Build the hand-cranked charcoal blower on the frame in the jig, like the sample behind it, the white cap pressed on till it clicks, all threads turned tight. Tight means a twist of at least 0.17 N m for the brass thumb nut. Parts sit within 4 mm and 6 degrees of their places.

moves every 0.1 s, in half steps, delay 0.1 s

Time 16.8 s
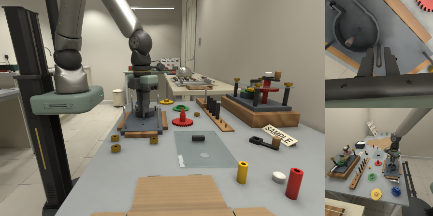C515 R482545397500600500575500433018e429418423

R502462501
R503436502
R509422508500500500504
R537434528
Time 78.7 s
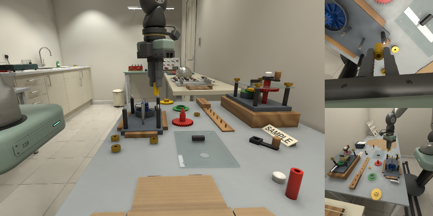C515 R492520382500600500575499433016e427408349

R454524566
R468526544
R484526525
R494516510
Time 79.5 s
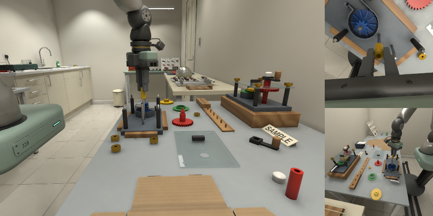C515 R482526397500600500575500433016e428409355

R501514498
R500516500
R500514500
R500508500
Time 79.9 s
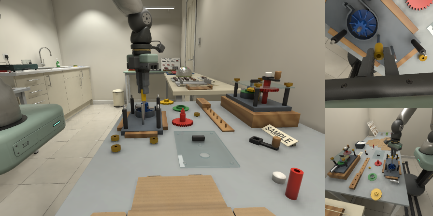C515 R482529397500600500575500433016e429410355

hold
hold
R500500500
R500502500
R500516500
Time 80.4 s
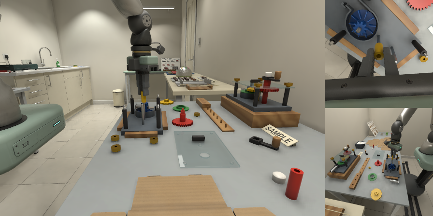C515 R482530397500600500575500433016e430410355

R500532500
R500542500
R500546500
R500546500
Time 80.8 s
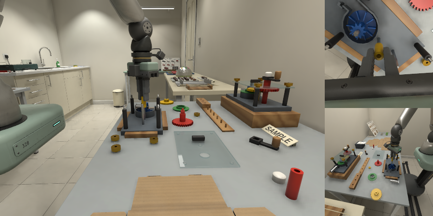C515 R482536397500600500575500433016e434412357

R500542500
R500534500
R500524500
R500512500
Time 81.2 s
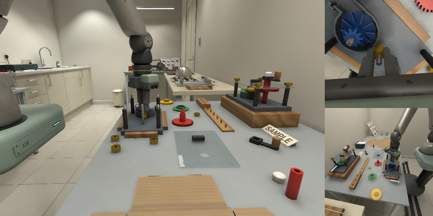C515 R482545397500600500574500433016e440416359

hold
hold
R500502500500500500510
R500502500500500500508
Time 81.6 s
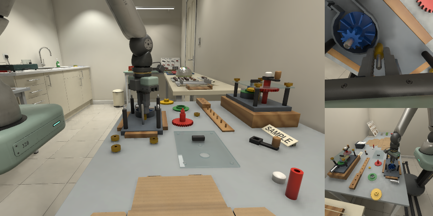C515 R482547397500600500575500433016e441417360

hold
hold
R500488500e497496489
R500470500
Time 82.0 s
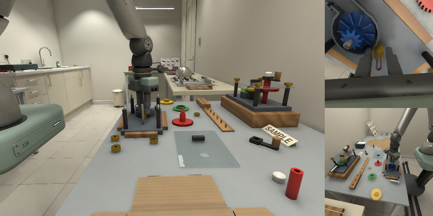C515 R482547397500600500575500433024e441417360

R501444498
R502418497
R518418476500500500508
R544442447
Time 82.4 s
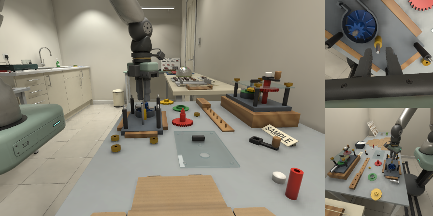C515 R482532396500600500575500433024e434412355

R564470423
R570488416
R572498412
R572504412
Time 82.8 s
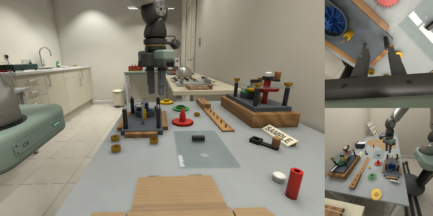C515 R496526380500600500575500433032e432411348

R569506413
R569510413
R571512414
R571514414
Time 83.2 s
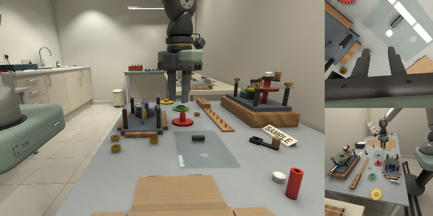C515 R512528360500600500575500433032e440415341

R569514413
R569514413
R570514416
R570514416
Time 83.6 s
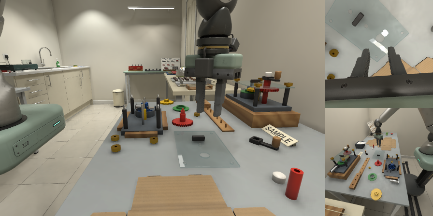C515 R527531341500600500575500433032e450423332

R569514413
R569514413
R569516417
R565520422
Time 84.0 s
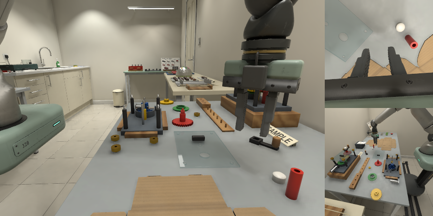C515 R543534321500600500575500433032e460435324

R551522437
R535522458
R519516479
R507508492
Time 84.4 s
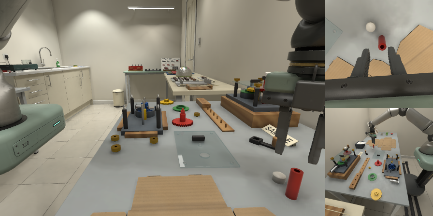C515 R553539309500600500575500433032e468448318

hold
hold
hold
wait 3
R502514501
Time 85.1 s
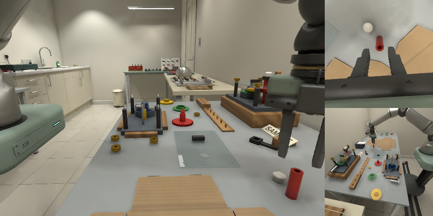C515 R553539309500600500575500433032e469450318

R503528499
R501536498
R501536498
R500536500
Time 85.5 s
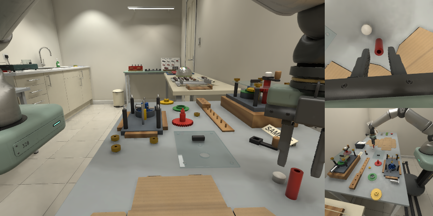C515 R554544309500600500575500433032e470452318

R500530500
R500516500
hold
R500500500
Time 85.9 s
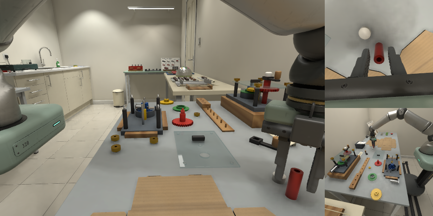C515 R554550309500600500575500433032e472455317

R500498500500500500468
R500500500
hold
hold
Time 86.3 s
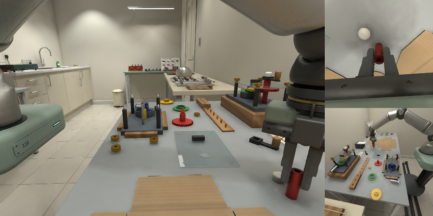C515 R554550309500600500575500433015e472455317

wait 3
R500482500
R496460503
R480444519
R461440540
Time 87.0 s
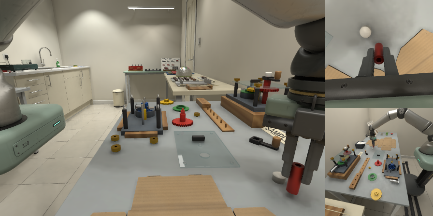C515 R553546309500600500575500433015e470453318

R445448561
R432464572
R426472578e449432526
R426474580e449438526
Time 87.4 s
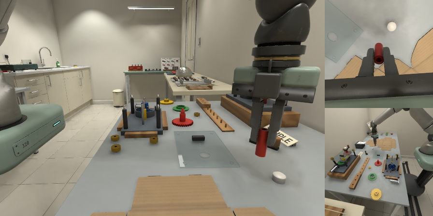C515 R542536321500600500574499433015e461436323

R427474576
R426476578
R426476580
R426474578
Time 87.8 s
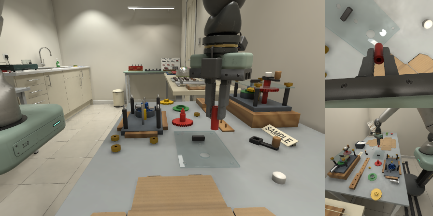C515 R525530339500600500575499433015e449423330

R426474578
R426476578
R426476578
R426478580
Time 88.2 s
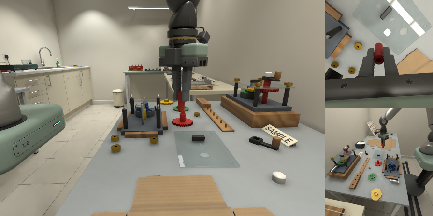C515 R509524356500600500574499433015e437414338

R426482580
R426488578
R431504574
R438520566
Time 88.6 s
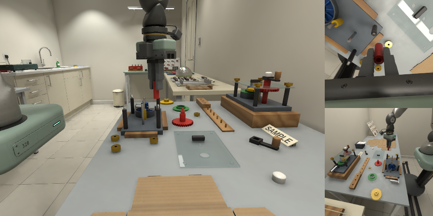C515 R492520374500600500574500433015e425408345

R457528547
R476526526
R491516509
hold
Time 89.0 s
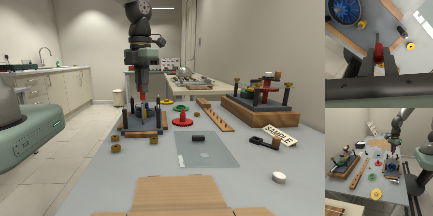C515 R482525385500600500575500433015e424407349

R500500500
hold
R500502500
R500508500
R502514501
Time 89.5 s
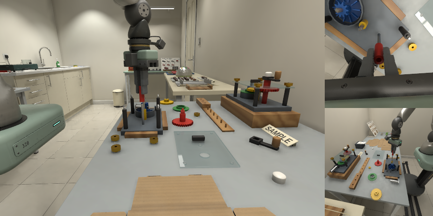C515 R482526385500600500575500433015e424408349

R502516501
R500514500
hold
R501502498
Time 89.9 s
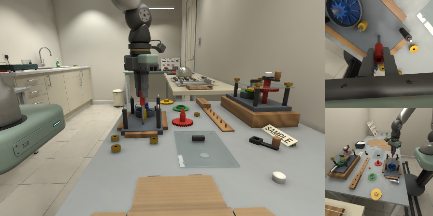C515 R482529385500600500574500433015e427408350

hold
R500500500
R500502500
R500516500
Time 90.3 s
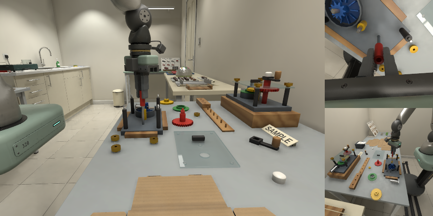C515 R482530385500600500574500433015e427409350

R500532500
R500542500
R500546500
R500546500
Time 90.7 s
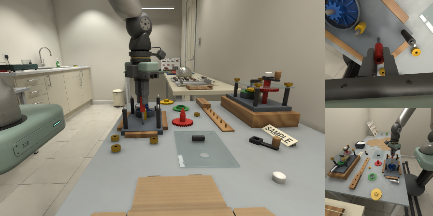C515 R482536385500600500575500433015e432411350

R500542500
R500534500
R500524500
R500512500
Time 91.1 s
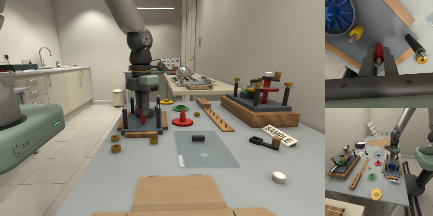C515 R482545385500600500574500433015e438414352

hold
hold
R500502500500500500510
R500502500500500500509
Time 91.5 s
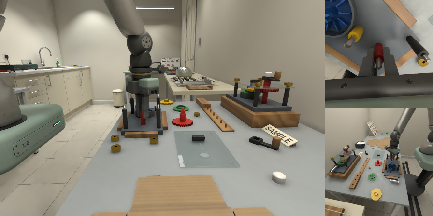C515 R482546385500600500575500433015e439415353

hold
hold
R500490500
R500472500
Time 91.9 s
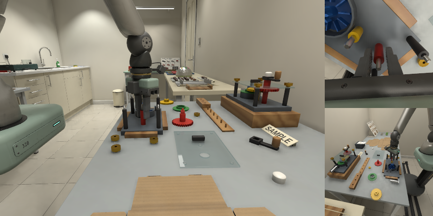C515 R482546385500600500575500433024e439415353

R500446500
R502420501
R513420521500500500536
R536442555
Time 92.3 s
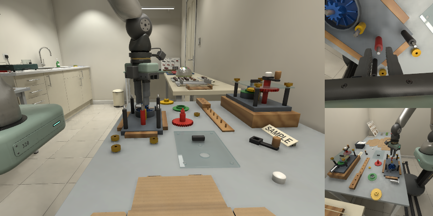C515 R483533385500600500574500433026e431410350

R555466579
R560484586
R560496589
R561504592
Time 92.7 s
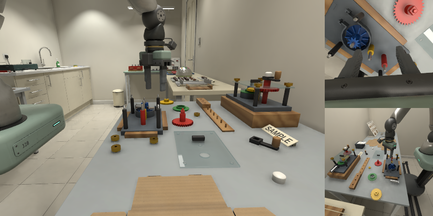C515 R494526402500600500575500433060e436413355

R560514589
R558530585
R555544581
R555552579
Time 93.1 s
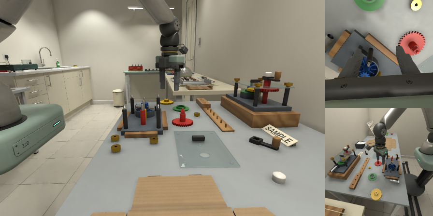C515 R507531422499600500575500433060e450425366

R550556574
R547558568
R535552552
R522542531
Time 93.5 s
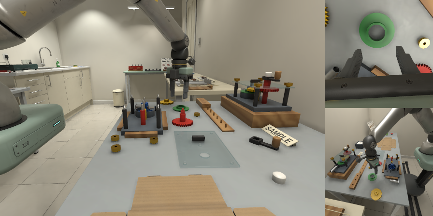C515 R518543438499600499575500433060e461442379

R512526516
R504512505
R502502501
hold
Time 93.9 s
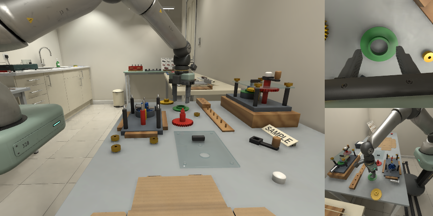C515 R520548441500600500575500433060e464449383

hold
R500514500
R500528500
R500532500e511516497
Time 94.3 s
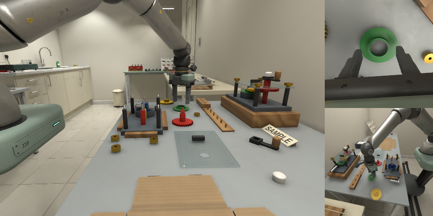C515 R520550441500600500575500433060e464449383

R500528500
R501516498
hold
hold
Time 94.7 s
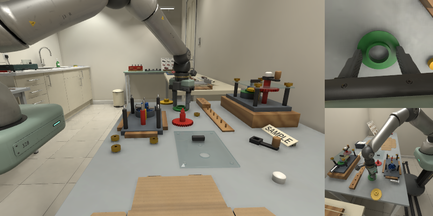C515 R520554441500600500575500433060e466452383

R500500500500500500460
R500500500500500500460
R500500500500500500460
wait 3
R498480499
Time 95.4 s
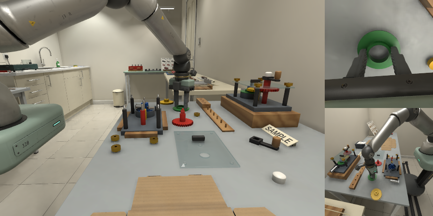C515 R521554441500600500575500433041e466452383

R495458497
R481436485
R464422471
R451412461
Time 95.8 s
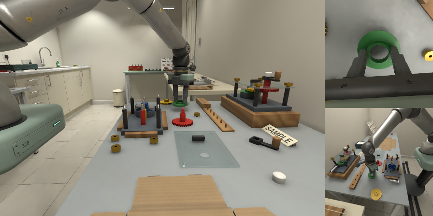C515 R519546439500600500575500433041e463446380

R444414457
R436424450
R428438444
R421462437
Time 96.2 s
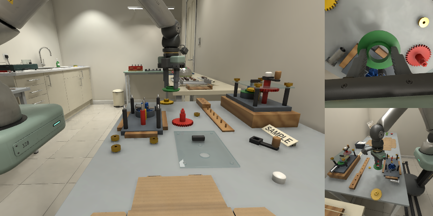C515 R506528430501600500575500433041e451427371

R416486433
R419510436
R428528444
R453536462
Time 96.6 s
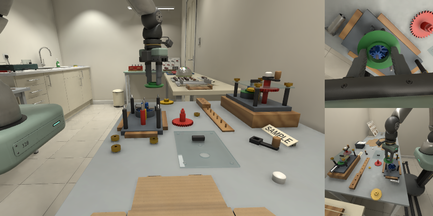C515 R488524415501600500575500433041e436414361

R476532482
R492520493
hold
hold
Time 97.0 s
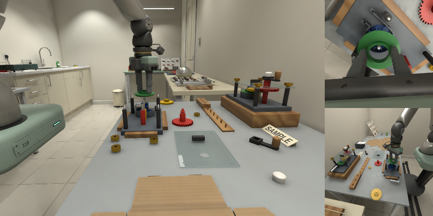C515 R481530410500600500575500433041e434413360

R502500501
hold
hold
R500514500
R500526500
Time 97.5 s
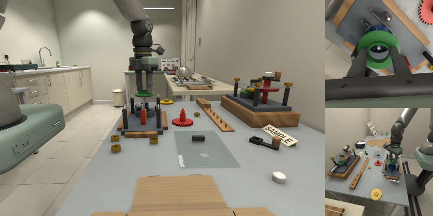C515 R482530410500600500575500433041e434413360

R501534503
R499534502
R500534500
R500534500
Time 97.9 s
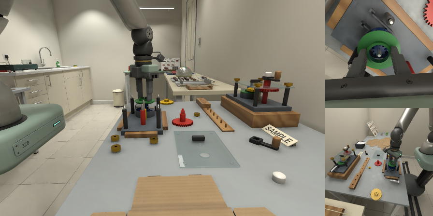C515 R482538410500600500575500433041e438415362

R500526500
R500518500
hold
R500502500
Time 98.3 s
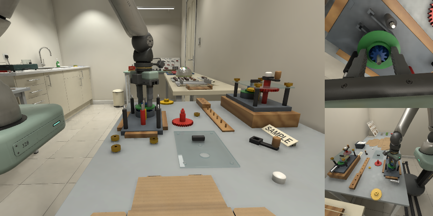C515 R482543410500600500575500433041e441418364

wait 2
R498502499
R498504499
R500506500
R501506498
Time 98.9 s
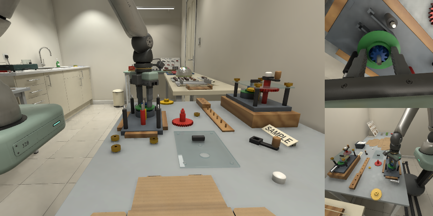C515 R481544410500600500575500433041e442418364

hold
R498500499
R497500501
R499500502
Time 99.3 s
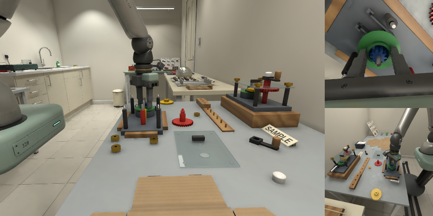C515 R481544410500600500575500433041e442418364

R502500501
R502502501
R500506500
R500508500
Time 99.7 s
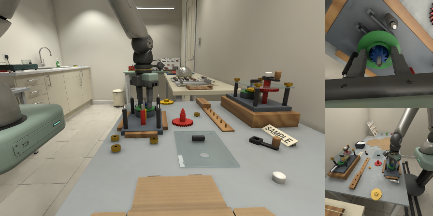C515 R481545410500600500575500433041e442419364

R500506500
hold
hold
R500502500500502500510
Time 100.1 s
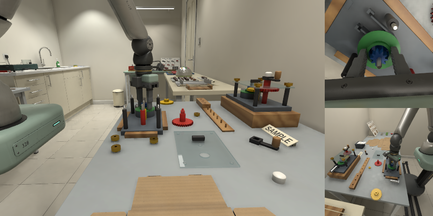C515 R481546410500600500575500433041e443419365

hold
hold
hold
R500488500
R500470500
